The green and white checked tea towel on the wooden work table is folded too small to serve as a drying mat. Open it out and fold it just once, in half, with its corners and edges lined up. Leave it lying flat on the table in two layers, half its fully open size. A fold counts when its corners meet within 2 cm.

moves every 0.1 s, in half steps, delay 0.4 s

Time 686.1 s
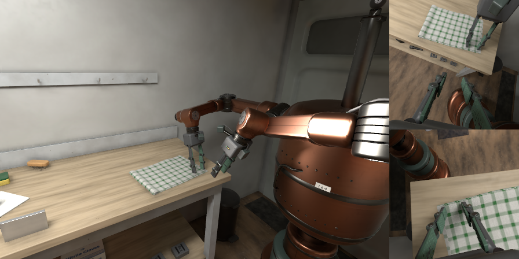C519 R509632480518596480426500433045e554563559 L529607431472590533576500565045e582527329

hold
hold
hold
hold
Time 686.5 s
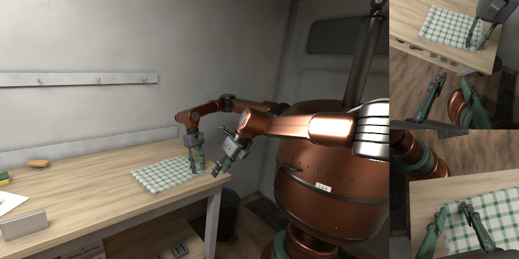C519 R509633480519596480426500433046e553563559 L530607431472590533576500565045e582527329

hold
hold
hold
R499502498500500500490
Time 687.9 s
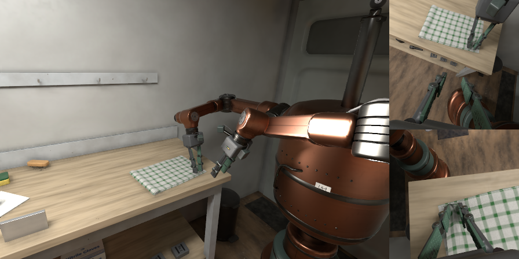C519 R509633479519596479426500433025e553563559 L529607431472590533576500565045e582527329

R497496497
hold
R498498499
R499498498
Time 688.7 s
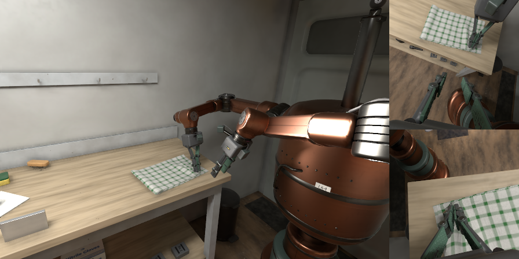C519 R508632478519596479426500433003e552563558 L529607431472590533576500565045e582527329

R480484508490514503500 L486512538
R462474513482524503500 L474522566499498498500
R451468519478530504500 L467526583498498499500
R446466521474536504500 L463530593
R444466523474538504500 L465532592498498501500e463520599
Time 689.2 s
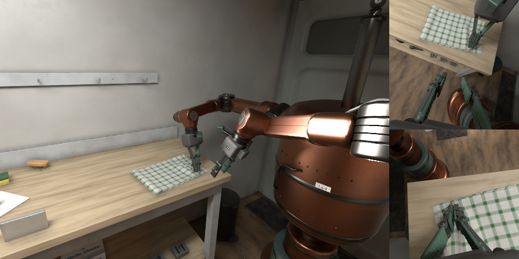C519 R507632478518596479425500433003e552563558 L529607432472590533576500565045e582527329

R445474525473538500500 L468532587
R443482525474538495500 L472532580500498500500
R443492525472538492500 L474532575500498500500
R443496525474538491500 L475532568500498500500
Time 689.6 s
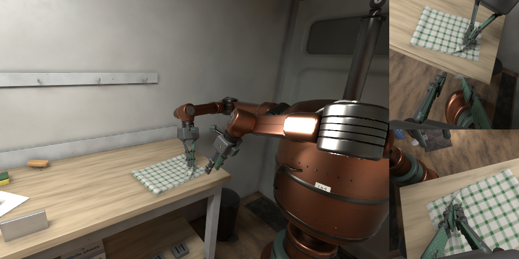C519 R499626481511592463414490450003e558569561 L523612446473591532576500565045e575530342

R443498525474536491500 L476532568
R445498525476536489500 L476532566500498500500
R443500525476536489500 L476534568
R442502524476536489500 L476536566500498500500e495532581
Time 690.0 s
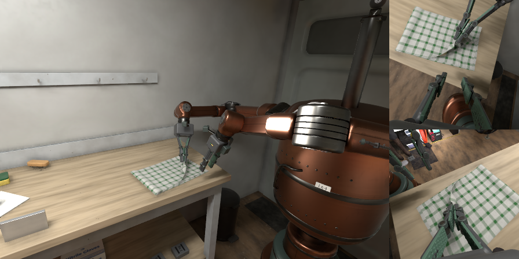C519 R489623486503585447405486472002e563576562 L518618460473591531575499566045e570535357

R448504520481532493500 L476538557e498532571
R458506515486524496500 L478536544e501528558
R475504507493514498500 L483524526
hold
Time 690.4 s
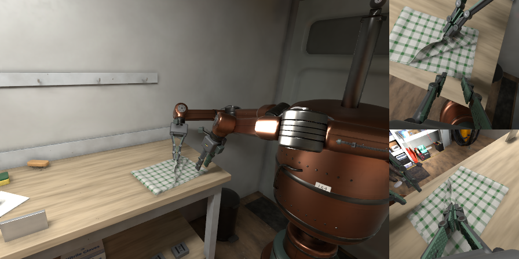C519 R479623491496576435401490495002e564583561 L514623472474592530575499567045e568541371

L498502501
hold
hold
hold
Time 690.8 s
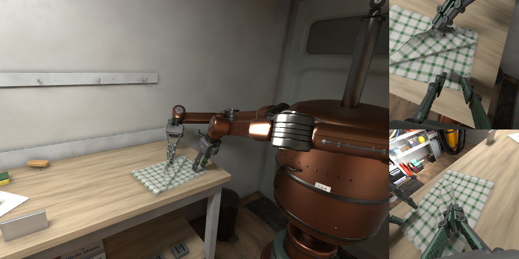C519 R472624493490571430401494509002e563587560 L510629479474592530574499567045e568546382

hold
R501498498
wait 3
R502498499 L506510500
L511518503
L511522503
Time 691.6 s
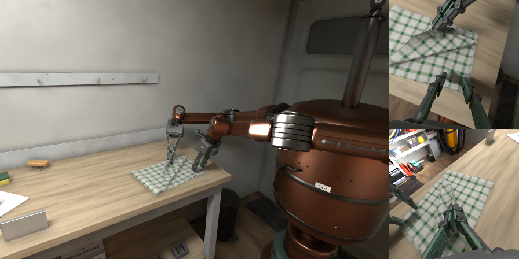C519 R472624493489571430401494509002e563587560 L510629479473591530574500567045e568546382

L507516502
hold
hold
hold
hold
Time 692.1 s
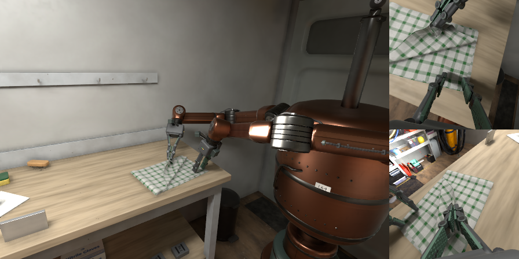C519 R472624493489571430401494509002e564587560 L511632480473592530574500567045e568547382

hold
L499500498500500500490
L499500498500500500490
L499500498500500500490
L499500498500500500490
L499500498500500500490
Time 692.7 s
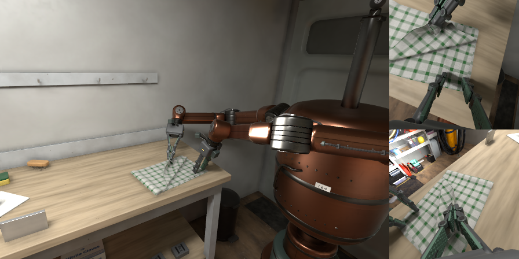C519 R472624493489571430401494509002e564587560 L512633480473591530574499567045e568548382

L497500497500500500490
L499500496500500500490
L499500496500500500490
L499496496500500500491
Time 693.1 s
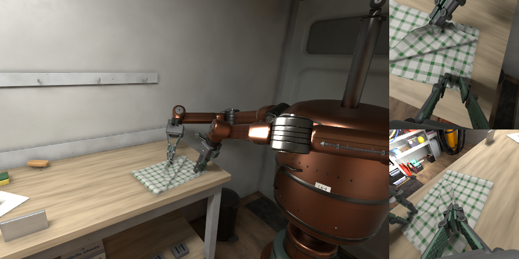C519 R472624493489571430401494509002e564587560 L511633479473592530574499567031e568548382

L499494496500500500494
L497494497
hold
L499498498
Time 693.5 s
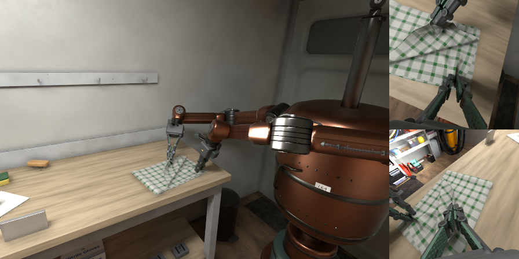C519 R472624493489571430401494509002e564587560 L511633479473592530574499567009e568548382

L499498498
hold
hold
hold
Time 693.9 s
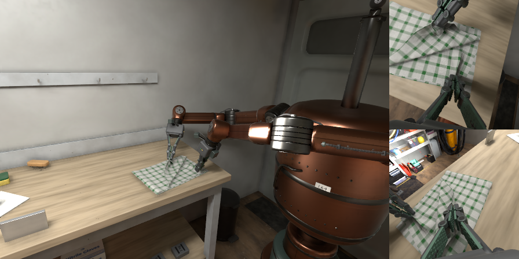C519 R472624493489571430401494509002e564587560 L510632479473592530574499567003e568548382

hold
hold
L501498498
L501496498
hold
L502498499
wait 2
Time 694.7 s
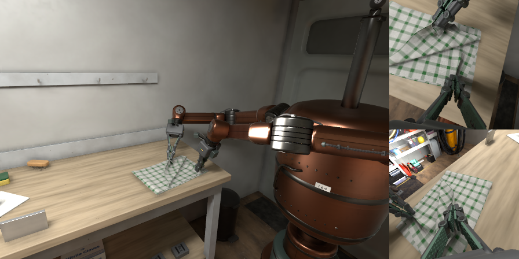C519 R472624493489571430401494509002e564587560 L510632478473592530574499567003e568548381

R498488509497508497500 L499486498501500502500
R494474521494518493500 L496470495501502502500
R490456536491528490500 L493446490503504503500
R487444546490536486500 L492432488505506503500e501464475
R484438551487540485500 L491426484505506503500
R482436551487542485500 L492424486505508503500
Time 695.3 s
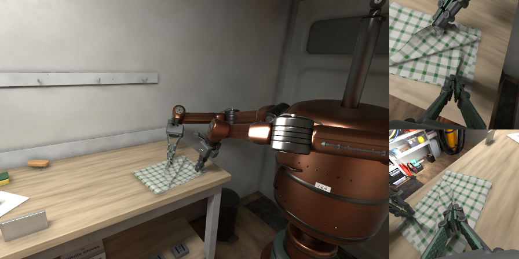C519 R472624493489571430401494510002e564587560 L510632478473592530574499567003e568548381

R483438553487542485500 L492424486503506503500
R485436553487540485500 L490422486506506505500
R485436553487540483500 L490422488506506505500
R485436555487540483500 L490424486505508503500
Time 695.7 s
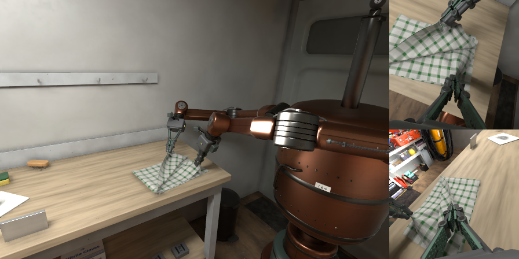C519 R470616500481567429404503529002e568585562 L509622477473590533576499565003e568542377

R483436553487542483500 L492422488505508503500e508468477
R483436555487542485500 L490422486505506503500e508466479
R483436555485542486500 L494422487506506505500
R487432554485542486500 L494420487505506503500
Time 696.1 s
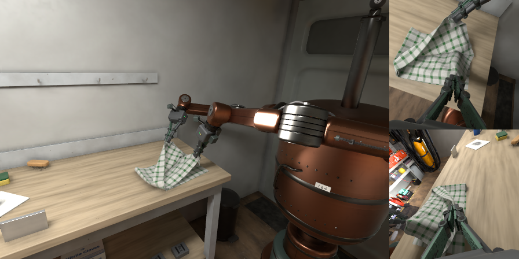C519 R467605510469564430415514550002e572581565 L507609474472589536578500562003e569537372

R489430553483540486500 L497420489505506503500
R491426553481540487500 L500416492507504502500
R493424554480540489500 L504414493507504502500
R495420554478540490500 L507412494507504502500e511466486
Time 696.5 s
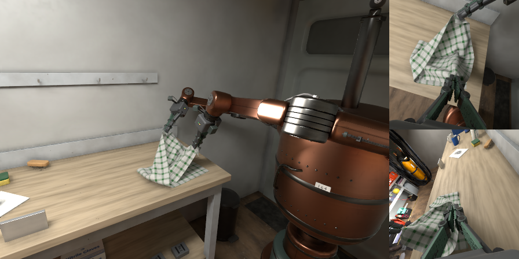C519 R464594519458562433431526568002e576576567 L505596472472587540581499559003e570532368

R497416553477538492500 L509410495506502500500e515460487
R499416552475538493500 L514410498508502500500
R503412551474538495500 L517408501510502499500
R505410551472538498500 L519410501510502499500
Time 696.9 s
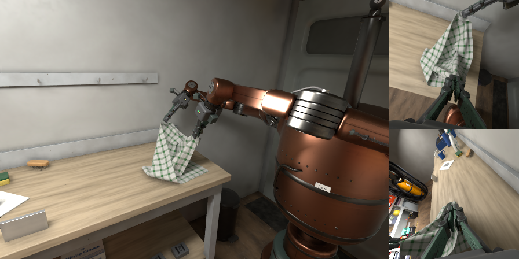C519 R462582529448559438452539578002e579571569 L505582471472585544583498556003e571528365

R506408548470536498500 L521408502510500497500
R506408548470536498500e520494504 L521406502510500497500
R508408548470536498500e513498502 L524406503510500497500e516462497
R509408550471536500500e513498502 L524408503510500499500e511472497
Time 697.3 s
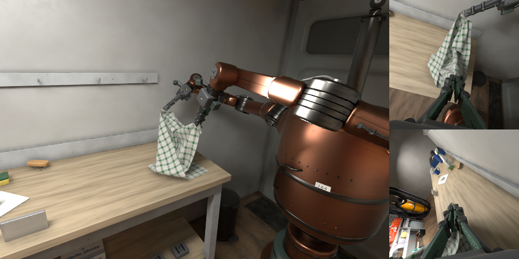C519 R462568538437553443472553580002e583567570 L507566470472583548583496555003e573521363

R513406550471536500500e509502502 L528404504508500500500e519458501
R517406551471536500500e511498501 L532404509508500498500e520460504
R524404551469536501500e506502500 L538402514508500498500e524452510
R530402552470534503500e509502502 L541402519510498497500
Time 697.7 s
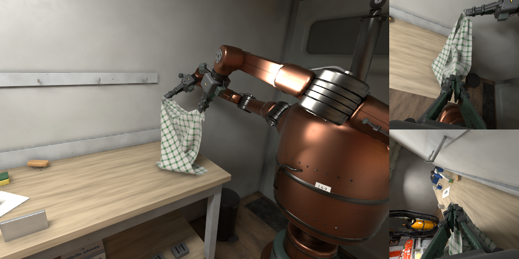C519 R463553547426545450490566574002e587566571 L510551471473580553583492555003e575517362

R538400551470534503500e511496501 L549400523
R544398549470534505500e509496502 L552396528508500498500
R553398551468534505500 L560396534508500498500
R557396552469534507500e509494502 L564394539508500498500
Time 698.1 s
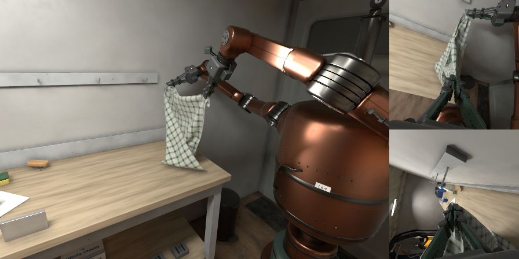C519 R465537556416537460505579562002e589565571 L515534472474578557583488554003e578509362

R564398552469532509500e509494502 L571396541506500498500
R569396550470532511500e509492502 L574396545506500498500
R571398550470530511500e502486501 L574396545506500498500
R574400551469530509500e504482501 L575398547506500498500
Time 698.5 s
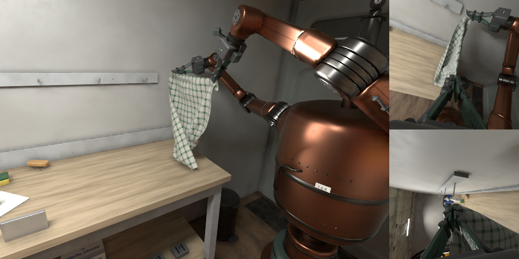C519 R472519565409528471513589544002e591565572 L523517477475576560583485554003e583501366

R571400550470530511500e489482499 L576398546506500498500
R569402548472530511500e494470500 L574400545506500498500
R558414541476526509500e494468500 L563414537
R547434532481520506500e496470499 L548434529504500499500
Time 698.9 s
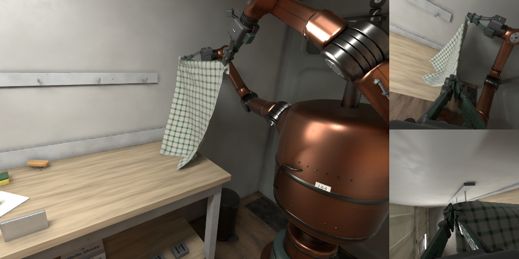C519 R484502574403519485515596525002e593563572 L535499485475574563582482554003e589492373

R527462519489514503500e496482499 L530462516
Re496494499
R498496501
hold
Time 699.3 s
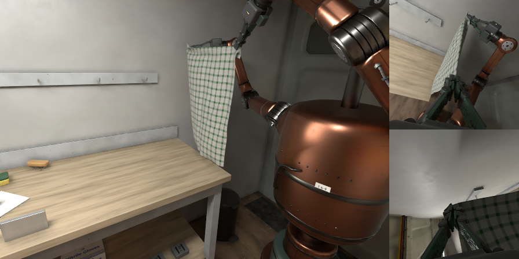C519 R496486582401512498512599505002e591558572 L548482493476572565582480553003e598484383

hold
hold
hold
L499500496
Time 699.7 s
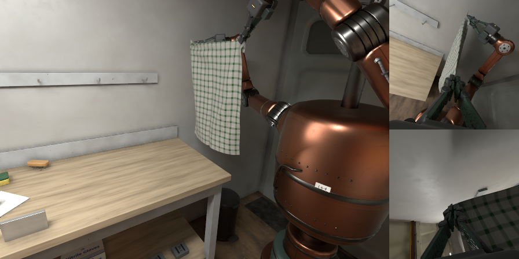C519 R499481585401511504510599499002e591556572 L551478495476572565582479553003e601482387

hold
hold
hold
R497508497e509504502 L499508496e489516499
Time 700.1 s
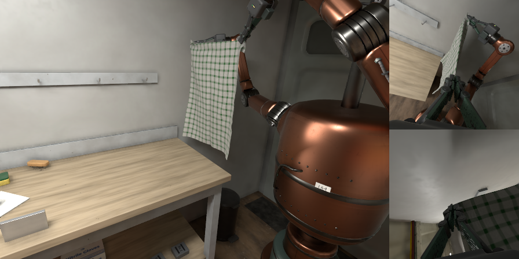C519 R499481585401510504510599499002e591556572 L551478495476572565582479553003e601482386

R495520497e521512500 L498520494e473540500
R494538495e531524499 L496538495e461568501
R493554496e537536497 L496554493e454584499
R494566495e539546497 L496564495e456588499
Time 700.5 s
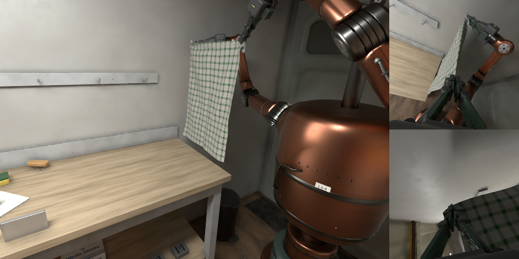C519 R499481585401510504510599499002e591556572 L551477495476572565582479553003e601482387

R495562497e534546496 L498560494502500499500e464580498
R498556499e527542494 L501554498e473572502
R498554499e527540492 L501552498e478570504
R498556499e526540490 L501556498e479570506
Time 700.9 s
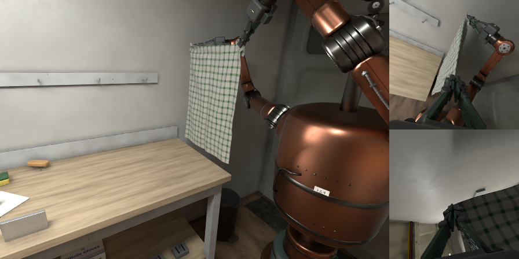C519 R499486584401511504511599499002e595559572 L551483495476572565582479553003e595491387

R498558501e530540489 L501556498e479570506
R500558500e532538488 L503556497e480570508
R502560501e537536485 L504556499e478572509
R502556501e533536484 L506552498e481568512
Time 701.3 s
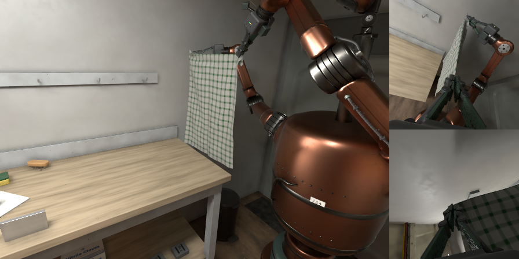C519 R498496584401510504510599499002e600567571 L550493494476571566582478553003e590504387

R503546503e518534484 L506542500e491560517
R503528503 L506526500498500501500e495542518
R503512503 L507510502e500522515
hold
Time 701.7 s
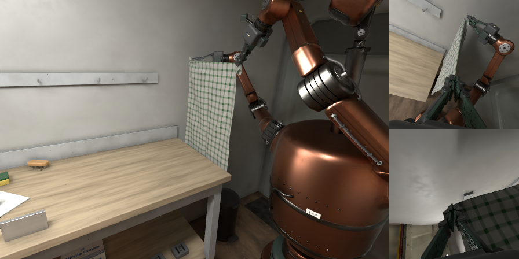C519 R498506584401511504511599499002e606574569 L550503494476571566582478553003e586516388

L506500500
L501502498500500500500
L499502496
hold
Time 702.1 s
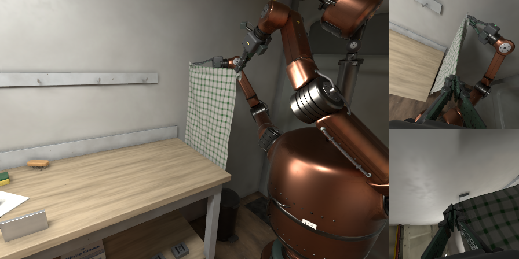C519 R499512584401510504510599499002e608579566 L551509495476572565582479553003e584525390

hold
hold
hold
hold
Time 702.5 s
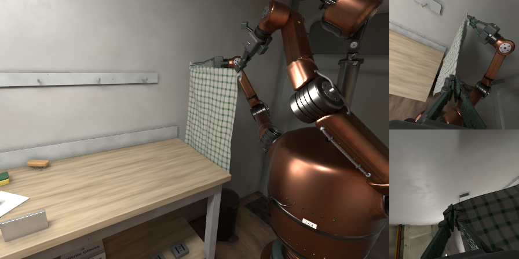C519 R499512584401510504510599499002e608579567 L551509495476572565582479553003e584525391

hold
hold
hold
hold
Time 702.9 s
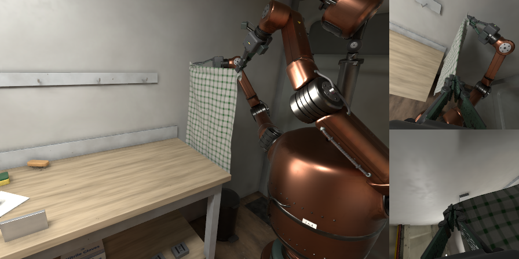C519 R499512584401510504510599499002e608579567 L551509495476572565582479553003e584525391

hold
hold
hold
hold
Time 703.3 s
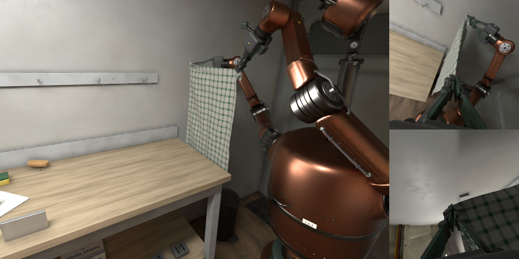C519 R499512584401510504510599499002e608579567 L551509495476572565582479553003e584525391

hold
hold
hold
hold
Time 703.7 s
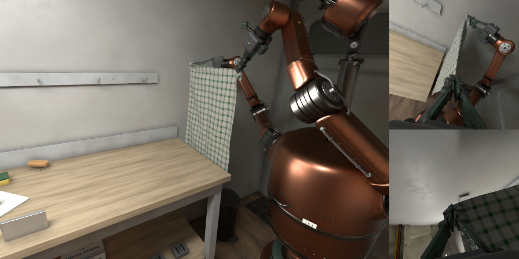C519 R499512584401510504510599499002e608579567 L551509495476572565582479553003e584525391

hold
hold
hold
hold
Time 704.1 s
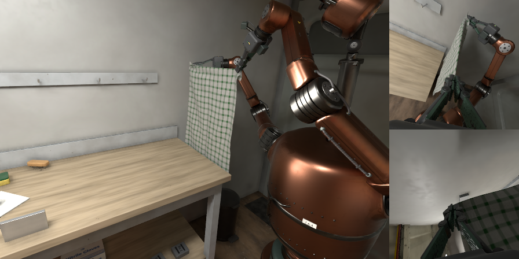C519 R499512584401510504510599499002e608579567 L551509495476572565582479553003e584525391

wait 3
R483514486501500504500e478532504 L485512484497500505500
R464530471501498510500e450566509 L468524470493500511500
R438550452501498516500e430600509 L443544450487500519500
R418562437502498520500e440606503 L425556437484500524500
R409564427502498522500e453598497 L419562430483500528500
R406564422502498520500e458582494 L415558425481500529500
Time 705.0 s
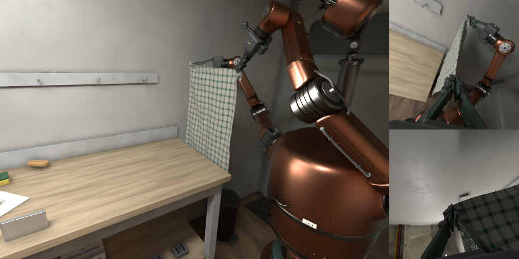C519 R499512584401510504510600499002e608579567 L551509495475572565582480553003e584525390

R401560421501496516500e460562493 L411554425481500527500
R397556422502496512500e457540494 L405550426480500525500
R396552425500496508500 L400546426480500525500
R395546421502498506500 L400542426480498525500
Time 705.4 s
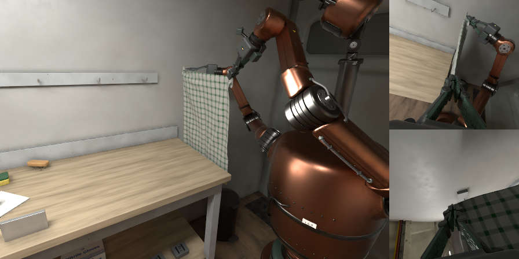C519 R489520577400501503501600500002e598596568 L542516488468573560583492554003e578531383

R393546421501498502500 L400544424482498524500
R392548426 L398546426482498522500
R395550429501496498500 L399550428484500522500
R400554430e442482494 L402554429483498520500
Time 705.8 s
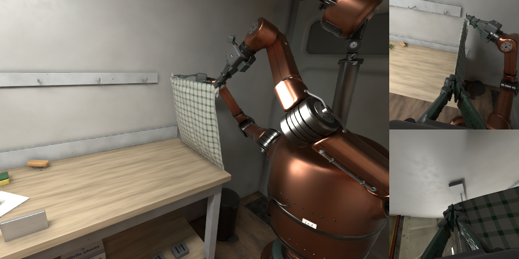C519 R471530563401490501490599500002e591605566 L524527474455573552583513554003e573537374

R402558431501498496500e441480493 L402558431485498519500
R402564431500498494500e439478491 L402562429484496517500
R403566433500498492500e435482486 L402566431486498515500
R404568437500496492500e433482485 L405570433486498515500
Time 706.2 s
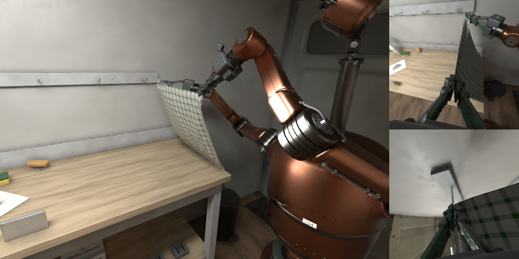C519 R454538552401489501489599500002e581604566 L508533463446571545580528552003e569543367

R406568436502496491500e434478482 L405572435486498515500
R406568436502498491500e431476479 L405570435486496515500
R408570438501498489500e432470476 L407572434486496515500
R409574440501498489500e429470473 L410576435486496517500
